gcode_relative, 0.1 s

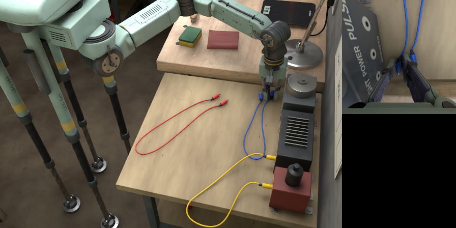R 759 203 21, 7 1 -100, -99 -9 -7, 17. Base. Camera 910 -767 968, -34 59 -74, 90 43 -8

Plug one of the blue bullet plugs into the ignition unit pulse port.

G91 G1 X0.0 Y0.0 Z0.0 A0.0 B0.0 C0.0 S0.3
